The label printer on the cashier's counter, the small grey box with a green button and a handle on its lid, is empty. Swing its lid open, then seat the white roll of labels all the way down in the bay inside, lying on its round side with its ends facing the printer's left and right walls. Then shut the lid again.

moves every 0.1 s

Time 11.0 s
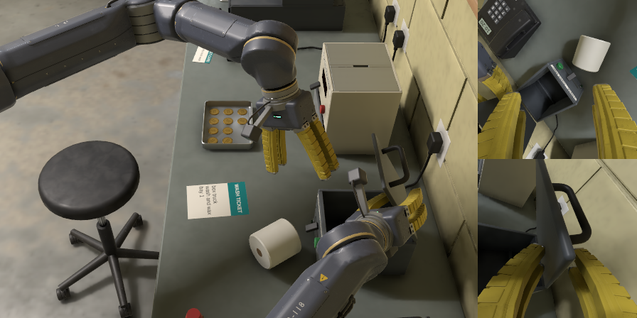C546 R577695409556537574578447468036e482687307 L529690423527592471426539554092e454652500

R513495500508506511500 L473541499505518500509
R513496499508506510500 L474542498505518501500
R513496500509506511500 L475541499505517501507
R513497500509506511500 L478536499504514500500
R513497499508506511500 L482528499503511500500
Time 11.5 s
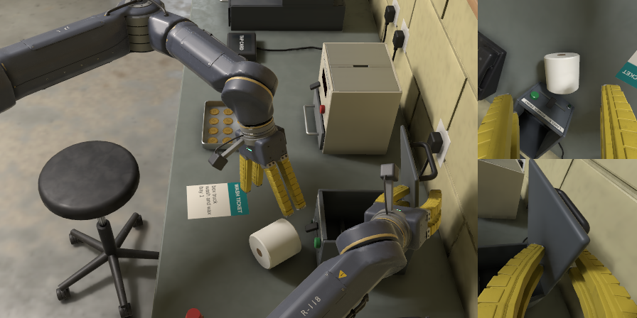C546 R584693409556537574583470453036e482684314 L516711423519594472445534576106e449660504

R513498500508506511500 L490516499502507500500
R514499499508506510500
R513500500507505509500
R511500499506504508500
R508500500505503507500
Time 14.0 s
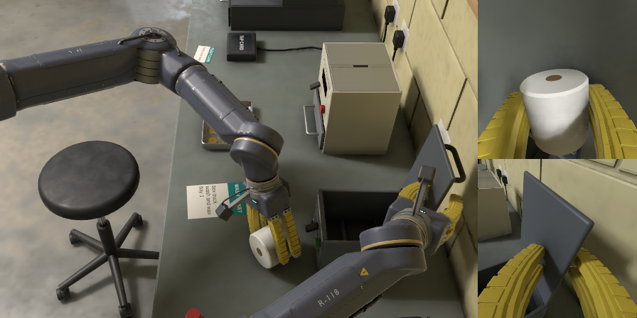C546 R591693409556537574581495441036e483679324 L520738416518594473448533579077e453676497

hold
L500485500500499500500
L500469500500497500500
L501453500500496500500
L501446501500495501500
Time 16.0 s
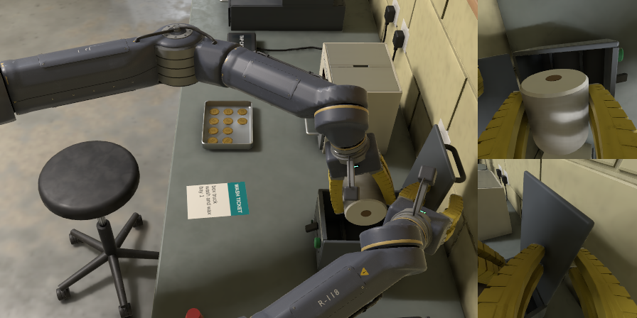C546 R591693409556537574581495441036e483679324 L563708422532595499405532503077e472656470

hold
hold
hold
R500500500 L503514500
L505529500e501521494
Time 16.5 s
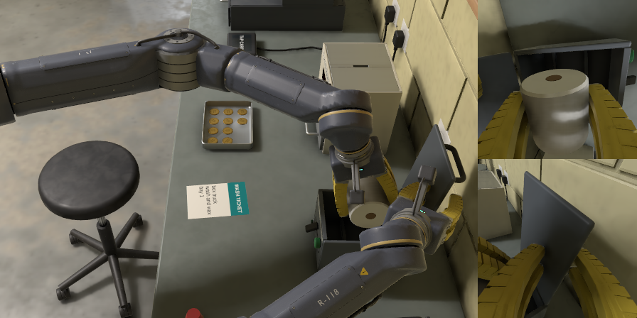C546 R591693409556537574581495441036e483679324 L565709421532595499405532502077e473658468

L506542500
L506546500
L505544500
L505539499
L503528500
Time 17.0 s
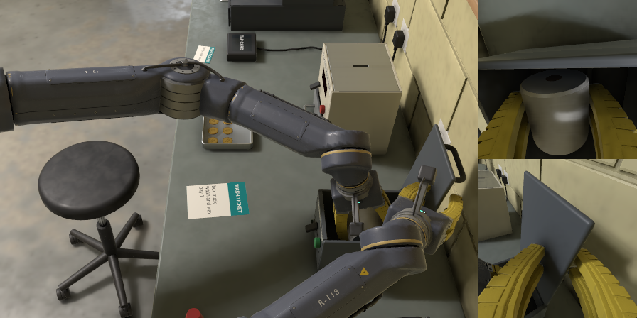C546 R591693409556537574581495441036e483679324 L568733421532595499405532502077e473671463

L502519500500500499513
hold
L500500500
hold
L499500500
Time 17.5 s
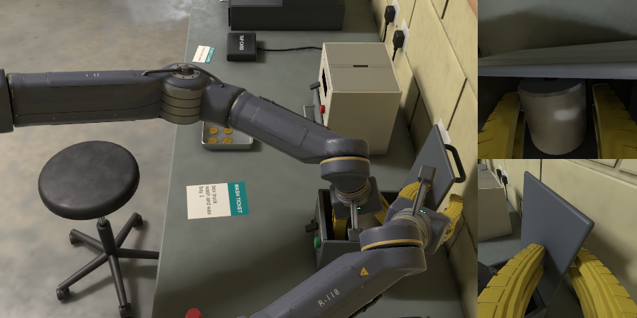C546 R591693409556537574581495441036e483679324 L568736421533595499406533502091e473674462

hold
hold
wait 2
L498488500
L497475500
L496461500
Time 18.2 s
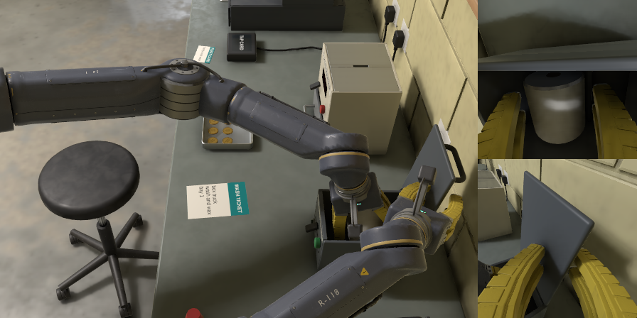C546 R591693409556537574581495441036e483679324 L568733421533594499406533502091e473671464

L494454500500500501496
R498500500498499498500 L493449501e499473510
R496499500497498496500 L490449501499501500481
R494500500495497494500 L485452503497501499500
R491500501494496492500 L480454504495502498473
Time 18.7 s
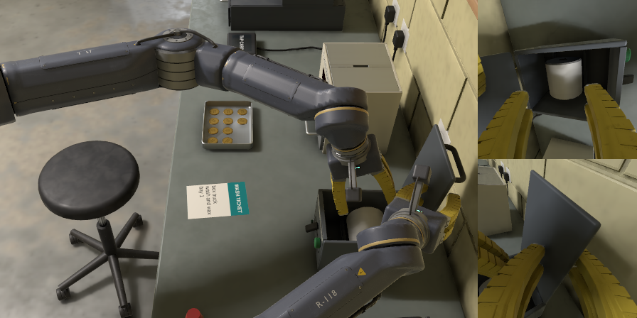C546 R590693409556538574582488444036e483680322 L563706422534594497406534503073e471657471

R489500501493496491500 L476456506494503497500
R489500500493495490500 L475456506493503497466
R488501501493495490500 L484456505491504497500
R488502500493495491500 L498455504490504496486
R488503501492495491500 L512464502490504496500
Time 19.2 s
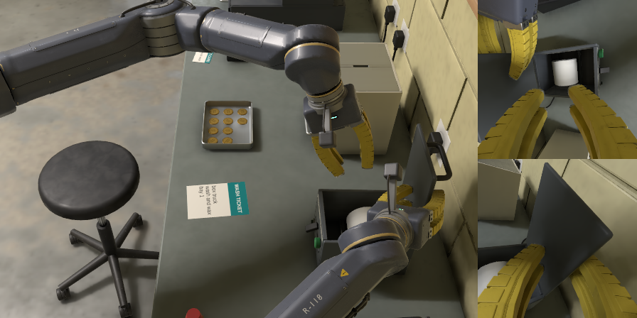C546 R584693409557537573582467453036e482684314 L554682424539590482409541503029e464650486

R489502500492495491500 L519475500492503497500
R489503501493495490500 L514488499495502498500
R490504500493495490500
R489504501493495491500e498507492
R490505501493495491500
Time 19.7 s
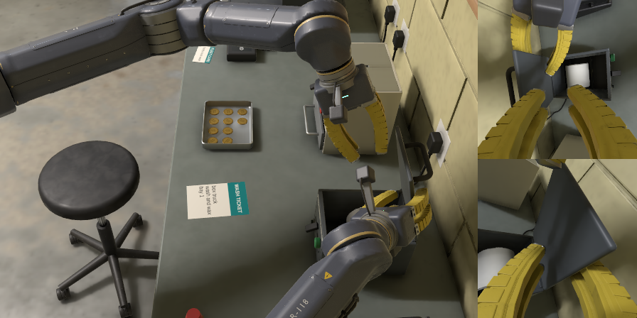C546 R578695410557537573578447466036e482687309 L559676425542587474410544503029e465649484

R490506500493495491500
R491506499492495491500
R490506500492495491500
R491506501493495491500
R491507500493495491500
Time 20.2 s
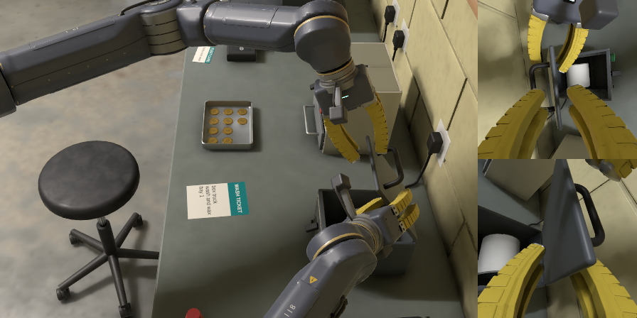C546 R574698410557538573571433479036e481688304 L559676424542587474410544503029e465649484

R493506500494495492500 L501500500
R494505501495496493500
R496503500497498495500
R498502500498499498500
hold
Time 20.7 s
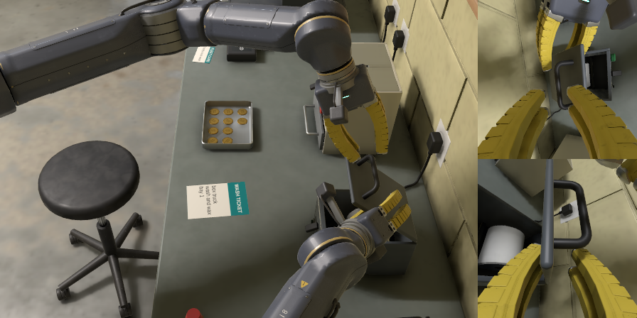C546 R570700410557537573563423490036e481689302 L559676424542587474410544503029e465649484

hold
hold
L506512496
L512524491500499500491
L515531489e509520485
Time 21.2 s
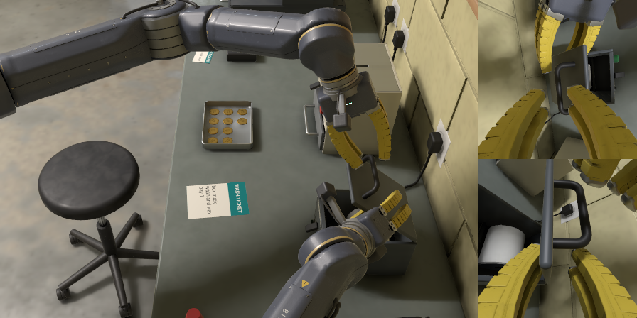C546 R571700410557538573563423491036e481689302 L562680423542587474410544502029e466651482

L513528491500500500486
L509518494
R499500498500500500503 L505508497
R495503488 L501502499
R491507476500500500505 L498502501
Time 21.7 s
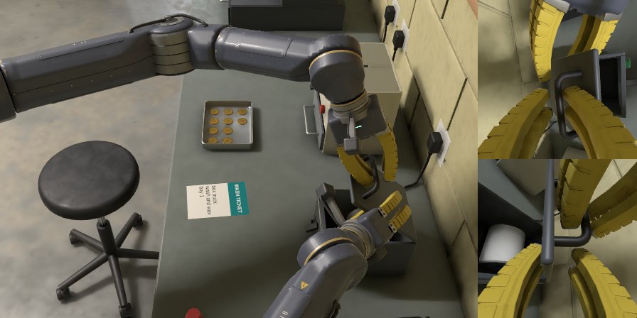C546 R570700409557538573563423491036e481690300 L566689420542587474410543502017e468656477

R492503464500500501500 L493506501500500497500
R494496459501502503510 L489511501500500493500
R493485464501505507500 L483519501500500490500
R489480475501508511512 L480523501500500487500
R488475484501510513500 L480526501499500486500
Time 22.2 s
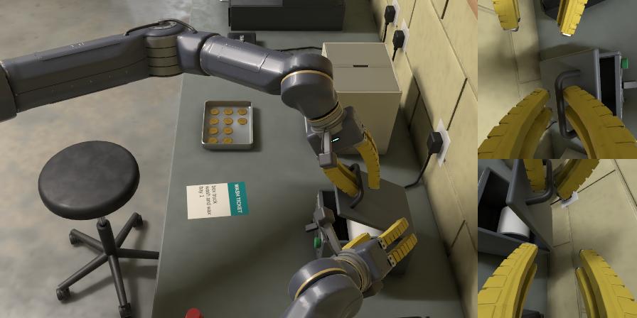C546 R565697390558542570569429485063e478689283 L559696420553581475417555502017e462666488

R488476488501511513512 L484525500499500486500
R489475488501511513500 L489522499499500489500
R489477489501510513507 L492517500500500492500
R491481491500508510500 L494514500500500493500
R493487494500506508500 L495515501500500494500
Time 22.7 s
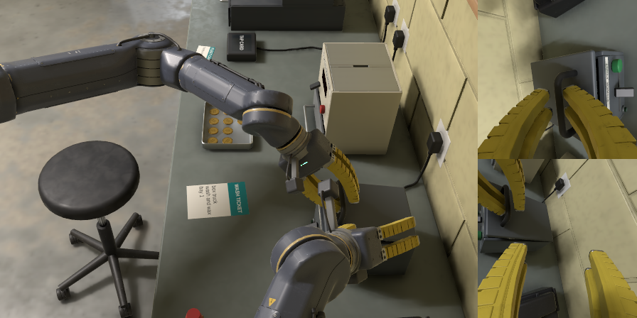C546 R560685384560554560579446470081e480679279 L553706420568569475429570502017e453678496

L498516501499500496500
R499498499 L500516500500500497500
L501519500
L502520500500500499500
L502516500
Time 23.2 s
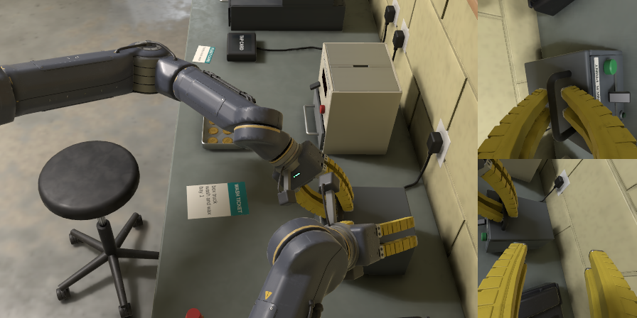C546 R558683383559556558580449468081e481677279 L552712420572565474433575502013e450684497

hold
hold
hold
hold
R502501501
R503501501
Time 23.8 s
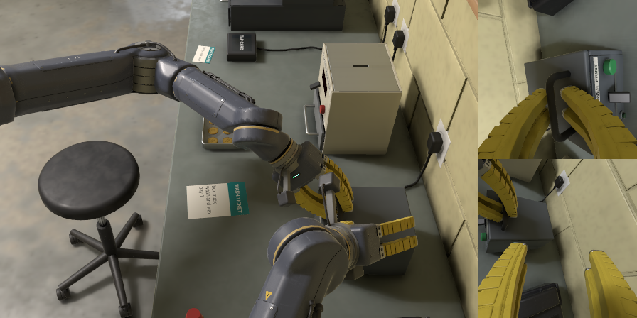C546 R559683383559556558580449468081e481677279 L552712420572565475433575503012e450684497

R502501501
hold
hold
L502505500499500501506
L501496501499500501512
L496488502
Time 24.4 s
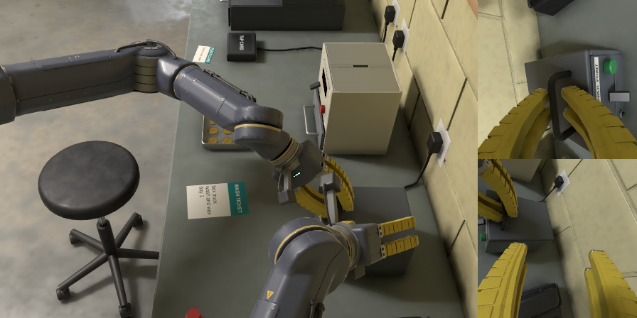C546 R559683383559556558580449468081e481677279 L552711420571566475433574503015e451683497

L489481505499500499530
L479473509
L472468511499500500535
L468466512
L467467513500500501522
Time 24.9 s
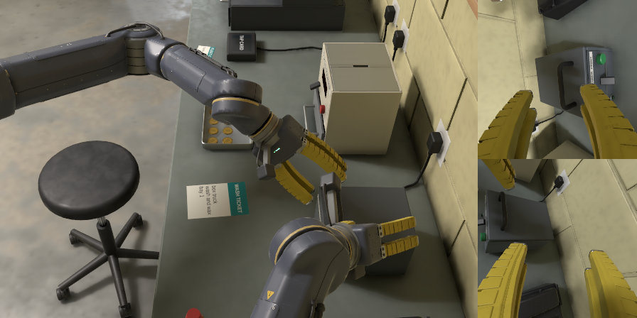C546 R559683383559556558580449468081e481677279 L541698425572565474433574501069e445676506

L473472511
L480480508
L489489504
hold
hold
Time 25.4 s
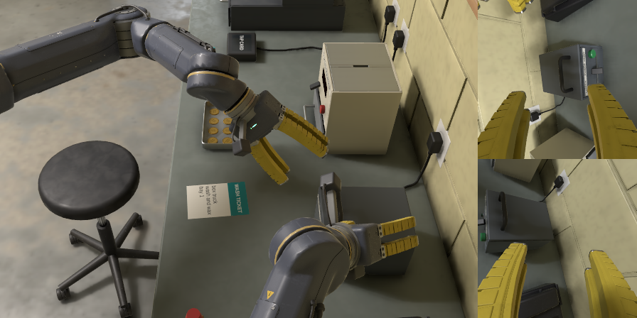C546 R559683383559556558580449468081e481677279 L532688428571565474433574501080e440670511

hold
hold
hold
hold
hold
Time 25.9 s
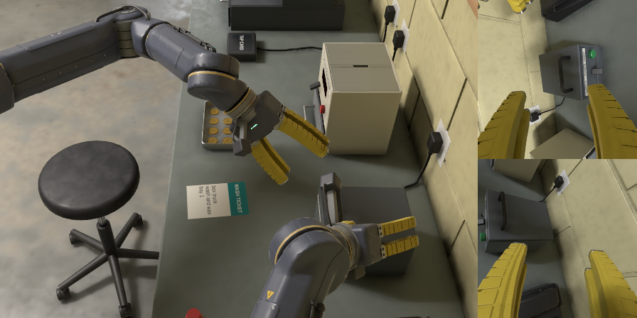C546 R559683383559556558580449468081e481677279 L532689428571565474433574501080e440670511

hold
hold
hold
hold
hold
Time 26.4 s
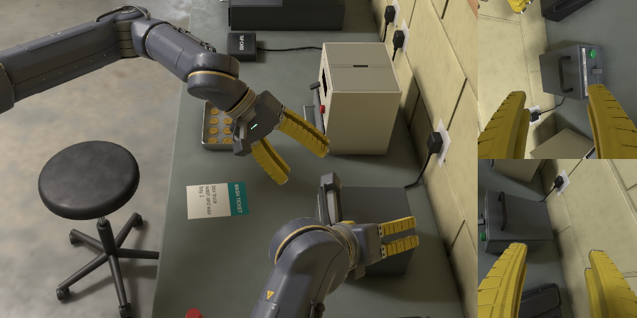C546 R559683383559556558580449468081e481677279 L532689428571565474433574501080e440670511

done
